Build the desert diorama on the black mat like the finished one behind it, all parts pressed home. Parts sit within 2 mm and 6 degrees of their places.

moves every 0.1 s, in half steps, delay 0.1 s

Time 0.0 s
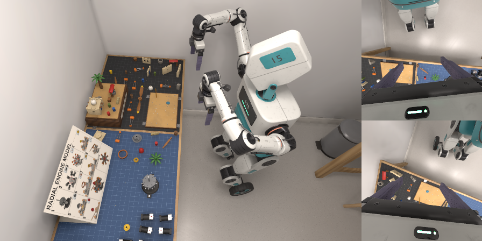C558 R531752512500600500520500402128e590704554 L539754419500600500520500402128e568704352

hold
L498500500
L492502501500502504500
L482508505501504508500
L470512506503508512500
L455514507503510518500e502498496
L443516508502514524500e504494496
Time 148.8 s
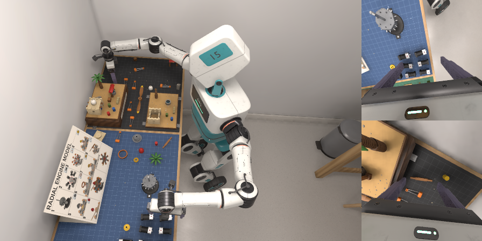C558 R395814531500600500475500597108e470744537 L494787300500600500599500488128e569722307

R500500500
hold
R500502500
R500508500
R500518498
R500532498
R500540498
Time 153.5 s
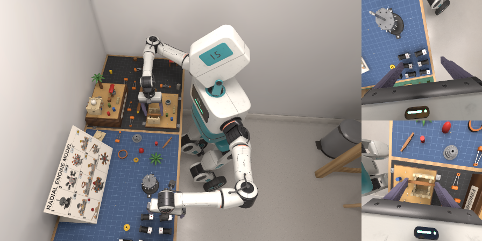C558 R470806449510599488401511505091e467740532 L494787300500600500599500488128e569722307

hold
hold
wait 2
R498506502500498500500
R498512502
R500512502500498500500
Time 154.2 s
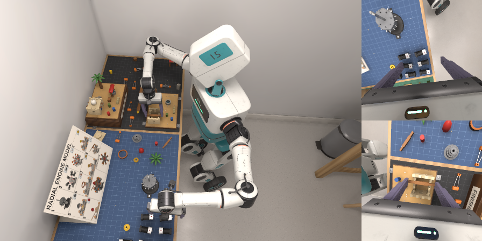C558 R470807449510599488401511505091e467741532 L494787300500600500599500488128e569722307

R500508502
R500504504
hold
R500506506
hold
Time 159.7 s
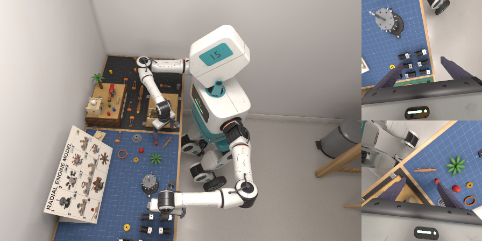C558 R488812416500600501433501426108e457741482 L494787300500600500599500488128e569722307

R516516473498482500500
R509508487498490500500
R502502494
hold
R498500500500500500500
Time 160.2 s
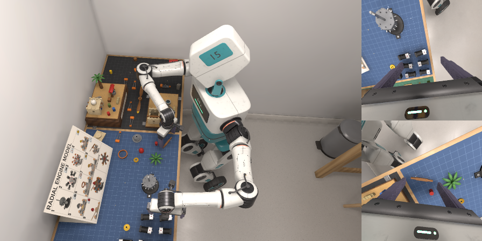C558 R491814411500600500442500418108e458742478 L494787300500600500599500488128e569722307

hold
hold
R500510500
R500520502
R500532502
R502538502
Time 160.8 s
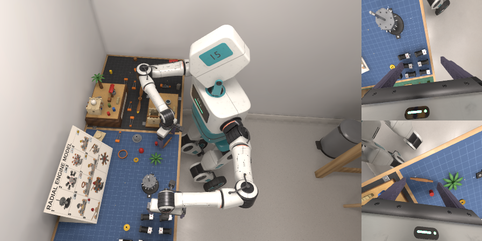C558 R491817411500600500443500418108e458743478 L494787300500600500599500488128e569722307

R500536500
R500530500
R500520498
R500512500500500500476
hold
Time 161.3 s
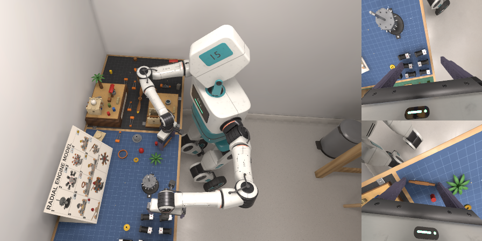C558 R491825411500600500442500418108e458748477 L494787300500600500599500488128e569722307

hold
hold
hold
hold
R500498500
R500482500
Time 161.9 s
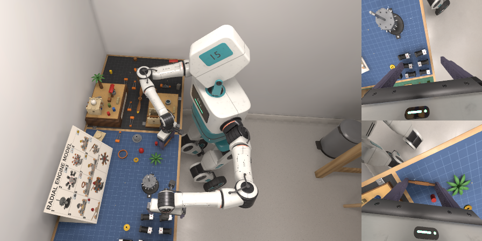C558 R491826411500600500443500418091e458748477 L494787300500600500599500488128e569722307

R500464502500500500490
R495448512500508498500
R488440525500516496500
R481436545500528494500
R474434562500540494500
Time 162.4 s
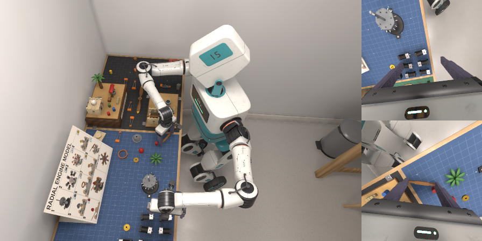C558 R489812416502600500433501426091e456741485 L494787300500600500599500488128e569722307

R467436576499548492500
R462444586499552492500e510472613
R460458587499556492500
R460472585499556492500
R462488584497554492500
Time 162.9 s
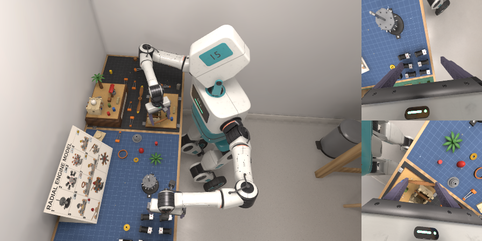C558 R480799436508600495408505462091e458736510 L494787300500600500599500488128e569722307

R462498580497552492500
R467506568496544494500
R474512552498534496500
R484520533500522498500
R491524519500512500500
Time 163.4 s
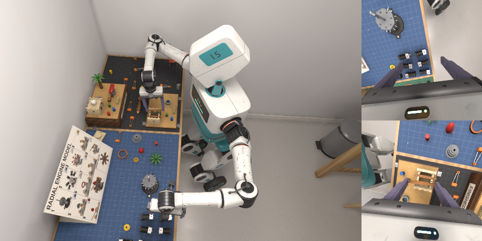C558 R471800455510599488401511503091e470741538 L494787300500600500599500488128e569722307

R495528508
R498528502500502500500
R500522500
R500516500
hold
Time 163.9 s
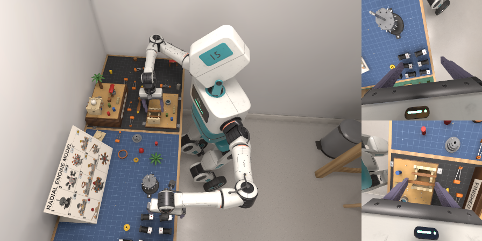C558 R470807456510599488401510505091e471743539 L494787300500600500599500488128e569722307

hold
hold
R500506500
R500514500502500500500
R500512500
R498508500
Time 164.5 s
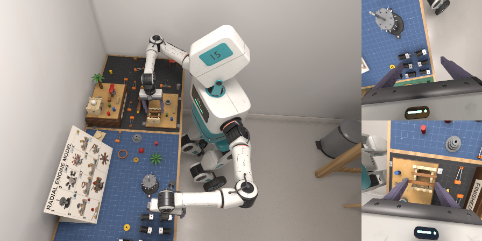C558 R470809456510599488401510505091e471744539 L494787300500600500599500488128e569722307

R500504502
R500504506
R500504506500500498500
R500504506
R498504504
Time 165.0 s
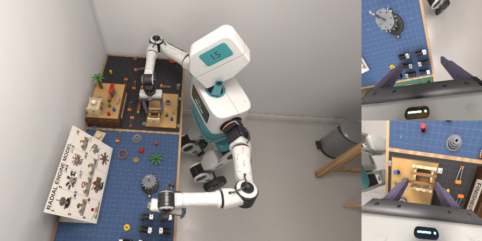C558 R470809456510599488401510505091e471744540 L494787300500600500599500488128e569722307

R494504502502504500500
R492504499
R490504499502504502500
R490504499500504502500
hold
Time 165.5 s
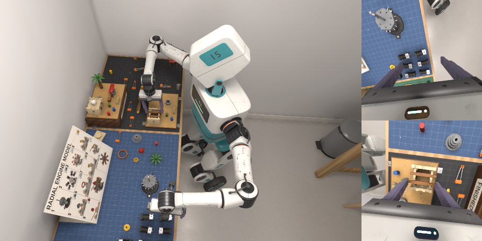C558 R470809456510599488401511507091e471744539 L494787300500600500599500488128e569722307

hold
R494502500502500506500e500490502
R496504500501500510500
R496504500501500510500
R496504500499500510500
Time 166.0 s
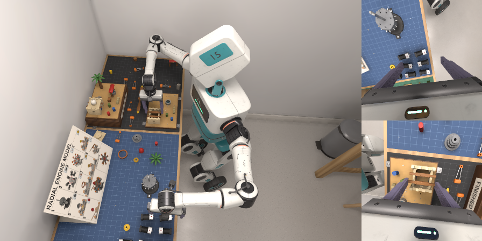C558 R470810456507599489401507507091e471743539 L494787300500600500599500488128e569722307

R496504502499496508500
R496504502502492504500
R496506504506492504500
R498510504510496505500
R500514502514502503500
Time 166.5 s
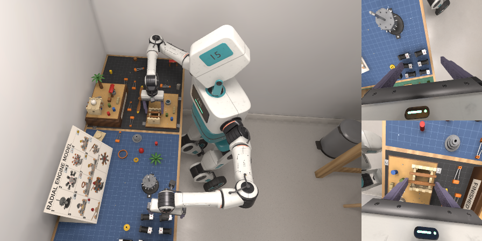C558 R470810456502599490400502503091e471743538 L494787300500600500599500488128e569722307

R500518500516504501500
R500522500514502501500
R502522500
hold
hold
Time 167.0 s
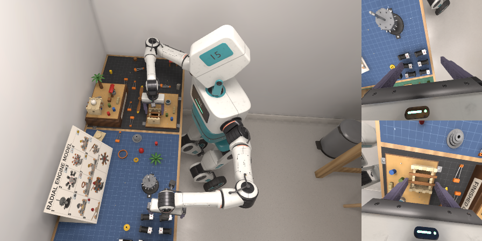C558 R470812456500600501400500505091e466742531 L494787300500600500599500488128e569722307

R502512502
R502506502
hold
hold
R500500500
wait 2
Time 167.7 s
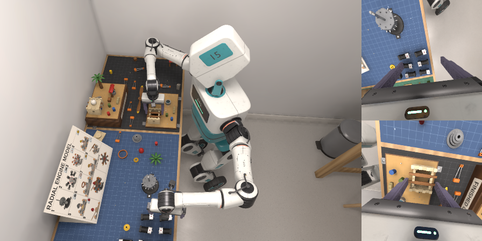C558 R470812456500600500400500505091e466742531 L494787300500600500599500488128e569722307

hold
R500500500500500500511
hold
hold
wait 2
R500486500
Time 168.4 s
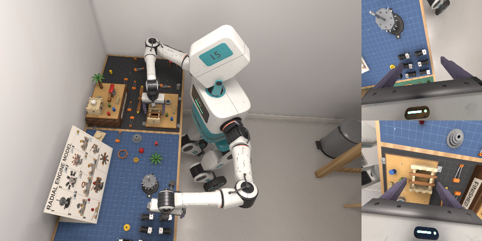C558 R470812456500600500400500505102e466742531 L494787300500600500599500488128e569722307

R502468500
R503460488502500500500
R502462472502500498460
R502470446500498498460
R505480422500498500460
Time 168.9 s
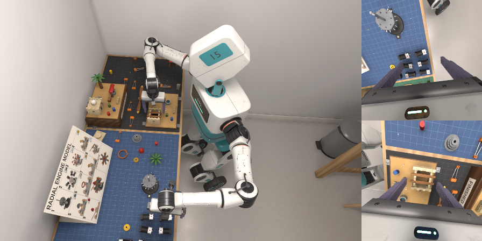C558 R470804453500600501400500505102e464739528 L494787300500600500599500488128e569722307

R507492402500498502500
R508500390498496502460e474486390
R508510386498496500460
R506518384498498500468
R506526384498498500500
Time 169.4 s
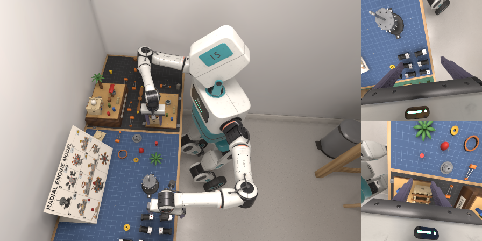C558 R472802427500600501400500502062e457736500 L494787300500600500599500488128e569722307

R508530384498496502500
R508532386
R506532388496498502500
R505530404496498500500
R503526424
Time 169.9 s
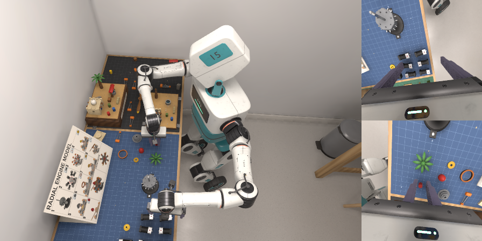C558 R474810396500600501400500500030e460740469 L494787300500600500599500488128e569722307

R501520450498498502500
R500514470
R499508486
hold
hold
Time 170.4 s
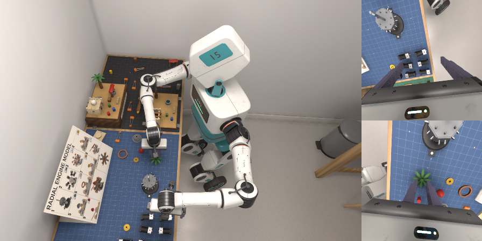C558 R475814384500600500400500499030e464743458 L494787300500600500599500488128e569722307

R498510500
R500522500
R500530500
R500532500
R500524500
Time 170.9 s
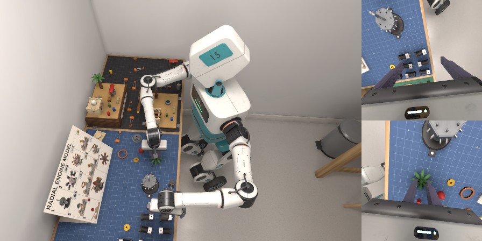C558 R475819384500600500400500499030e464746458 L494787300500600500599500488128e569722307

R500516500
hold
hold
R500500500500500500478
hold
hold
